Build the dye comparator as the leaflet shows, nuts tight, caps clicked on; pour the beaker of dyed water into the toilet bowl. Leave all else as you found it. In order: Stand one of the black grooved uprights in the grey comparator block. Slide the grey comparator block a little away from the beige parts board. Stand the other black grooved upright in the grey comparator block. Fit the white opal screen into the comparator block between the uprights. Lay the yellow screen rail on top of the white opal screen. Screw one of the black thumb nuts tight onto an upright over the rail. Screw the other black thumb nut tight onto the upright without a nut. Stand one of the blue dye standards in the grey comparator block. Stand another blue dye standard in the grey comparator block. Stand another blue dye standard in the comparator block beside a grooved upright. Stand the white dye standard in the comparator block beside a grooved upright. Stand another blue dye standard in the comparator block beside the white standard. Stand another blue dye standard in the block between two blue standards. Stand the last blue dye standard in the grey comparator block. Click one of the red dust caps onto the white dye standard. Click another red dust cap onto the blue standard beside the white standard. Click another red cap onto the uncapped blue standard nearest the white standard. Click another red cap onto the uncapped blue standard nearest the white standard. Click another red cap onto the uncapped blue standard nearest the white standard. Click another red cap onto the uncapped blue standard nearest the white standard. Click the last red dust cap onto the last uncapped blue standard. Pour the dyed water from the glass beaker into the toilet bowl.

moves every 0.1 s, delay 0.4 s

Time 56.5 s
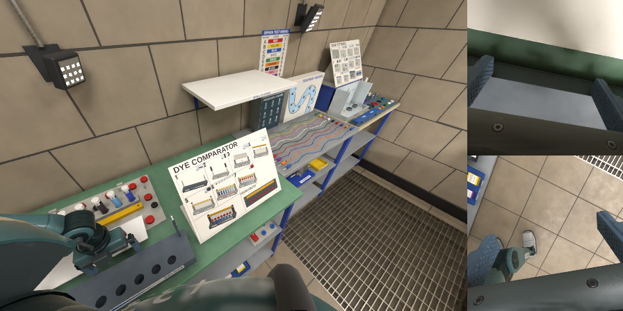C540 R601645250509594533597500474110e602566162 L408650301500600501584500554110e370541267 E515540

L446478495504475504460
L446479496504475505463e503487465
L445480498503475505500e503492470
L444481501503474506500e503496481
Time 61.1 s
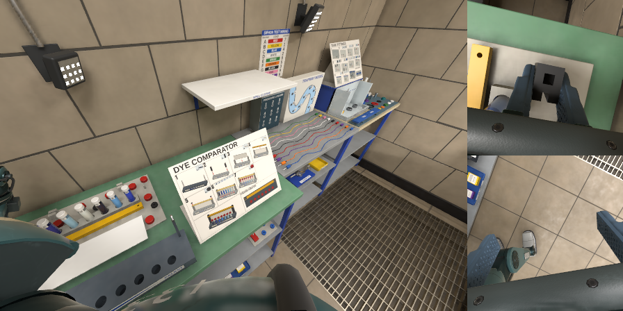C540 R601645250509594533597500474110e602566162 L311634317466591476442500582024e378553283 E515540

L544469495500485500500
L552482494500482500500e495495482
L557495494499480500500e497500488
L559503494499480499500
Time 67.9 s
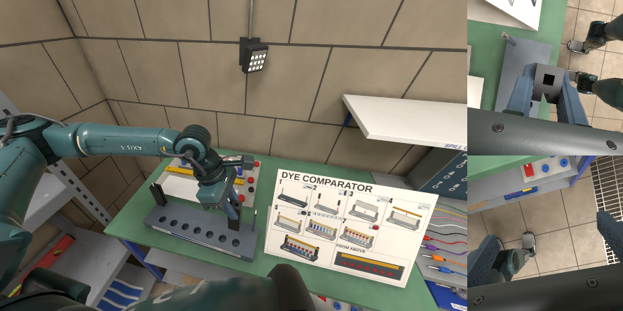C540 R601645250509594533597500474110e602566162 L502598312539591488471500404024e405547315 E515540

hold
L514499508
L528499516
L536499520
L533500518
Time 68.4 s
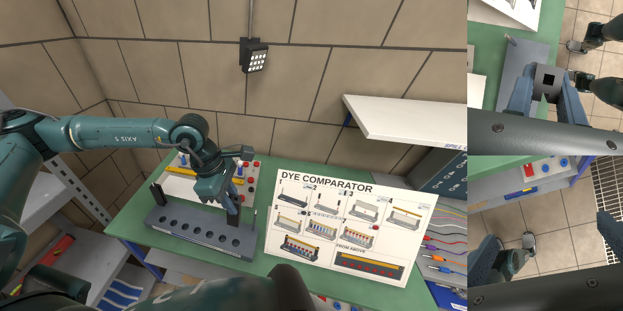C540 R601645250509594533597500474110e602566162 L501593312539591488471500404024e405544315 E515540

L521499511501499500500
hold
hold
L499500500
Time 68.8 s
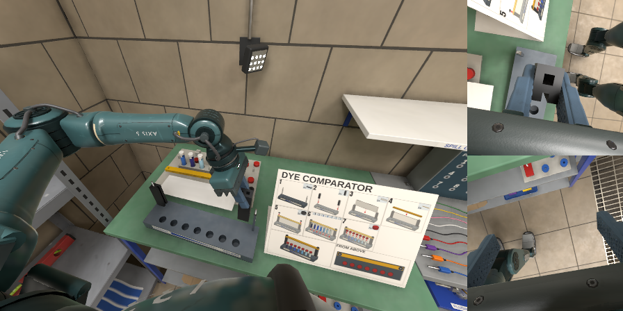C540 R601645250509594533597500474110e601566162 L510593317539591488471499404024e414544320 E515540

L500501501
L501503508
L502506514500501499500
L502508513
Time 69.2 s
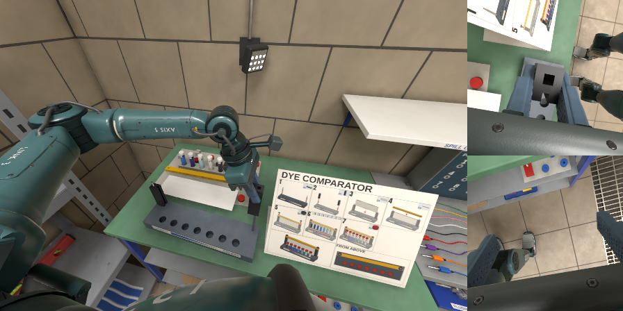C540 R601645250509594533597500474110e602566162 L516593320539591489472500404024e420544322 E515540

L501508507
L500508502500500500500
L500509500
L500512500
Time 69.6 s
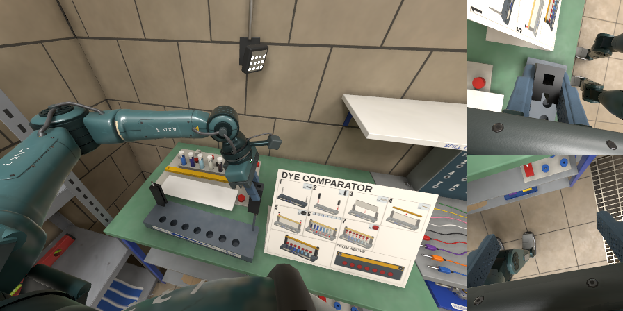C540 R601645250509594533597500474110e602566162 L516594323539591488472500404024e420545322 E515540

L500519500
L500526500
L500532500e503509500
L500520501e504503501
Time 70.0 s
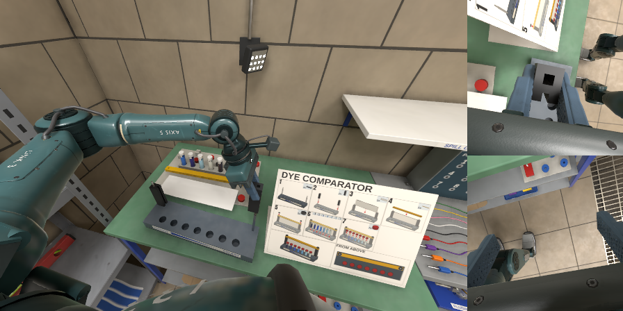C540 R601645250509594533597500474110e602566162 L516597325540591488471500404024e420547323 E515540

Le503498501
hold
hold
L498512501
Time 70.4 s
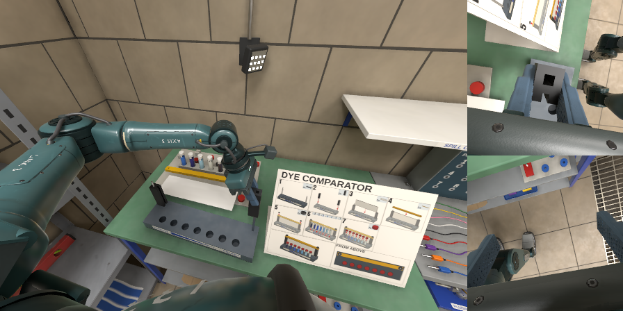C540 R601645250509594533597500474110e601566162 L516603325541590488471500404023e420550322 E515540

L498525500
L498534500
L498535500
L498535500
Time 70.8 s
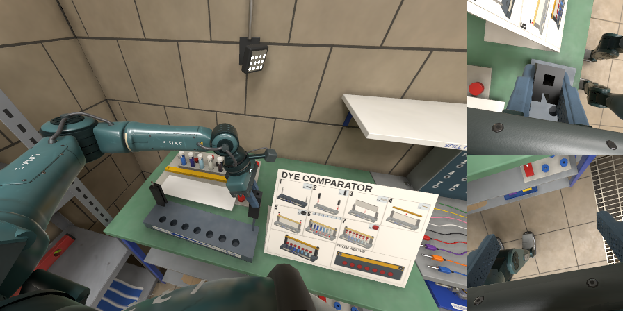C540 R601645250509594533597500474110e602565162 L517605325541591488471500404024e420550322 E515540

L498532500
L498525500
L498518500
L498513500
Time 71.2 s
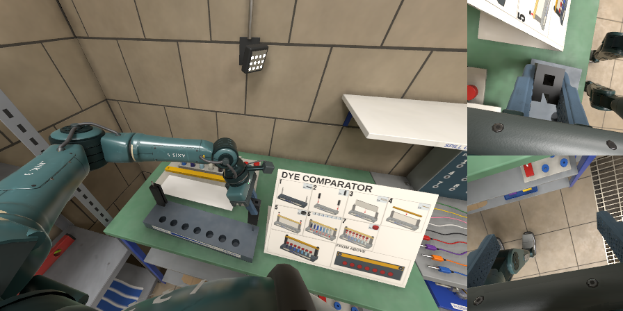C540 R601645250509594533597500474110e602566162 L517615325541590488471500404024e421556321 E515540

L497510500
L497506500
hold
hold
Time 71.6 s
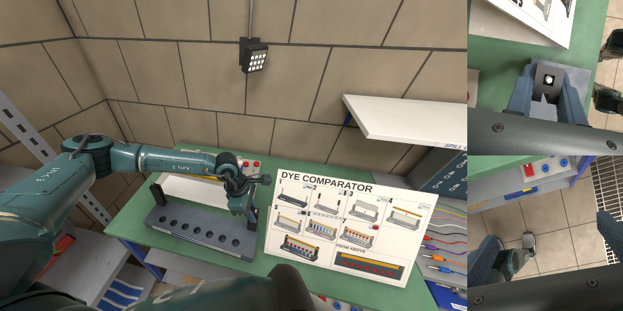C540 R601645250509594533597500474110e601566162 L517627325540591488471500404024e422561321 E515540

L498502500500500500520
hold
hold
hold
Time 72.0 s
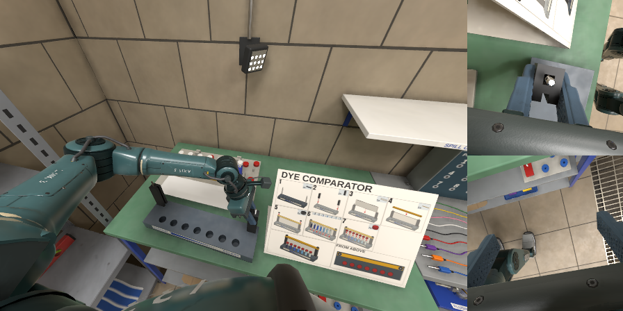C540 R601645250509594533597500474110e601566162 L517630325540591488471500404024e423562321 E515540

L500497500
L500485500
L500471500
L500460501
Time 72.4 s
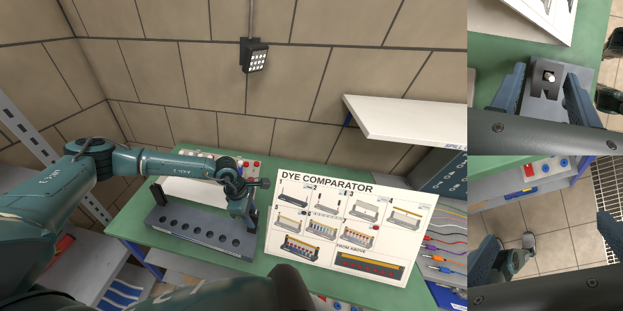C540 R601645250509594533597500474110e602565162 L516630325540591488471500404044e423562320 E515540

L497458503500500502540e496476504
L484475515501500505540
L470497528502500508540
L462512536502500509540
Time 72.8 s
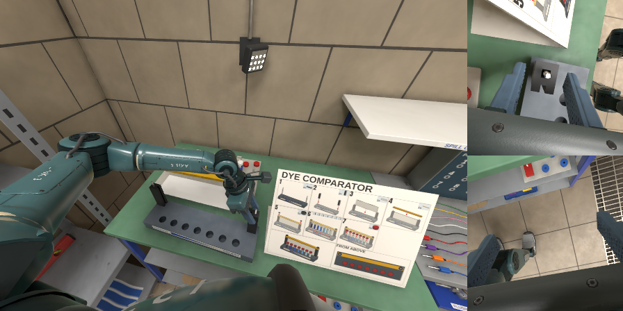C540 R601645250509594533597500474110e602566162 L516622325540591488471500404044e422559321 E515540

L461514537502499510540
L463515537503499510539
L464514537503499510500
L464515538503500510500
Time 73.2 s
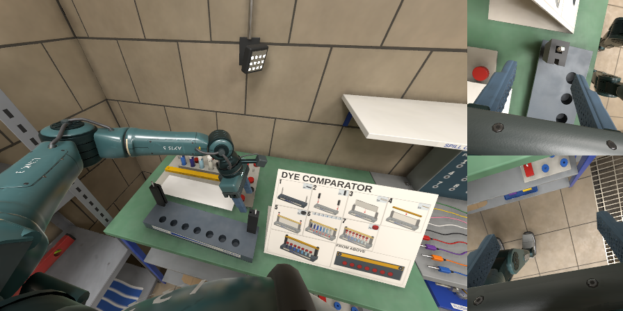C540 R601645250509594533597500474110e602566162 L508614333533594490471500404067e419552321 E515540

L465515539504500510500
L467516540504500511500
L469516539503499510500
L472515537503499509500
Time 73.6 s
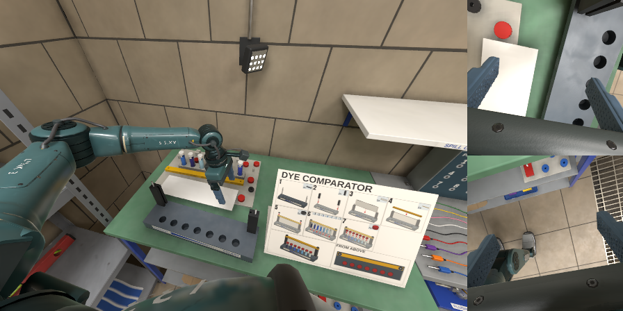C540 R601645250509594533597500474110e602566162 L493620348520598494472499404103e415552320 E515540

L476513532503499508500
L485508519502500505500
L495503507501500502500
hold
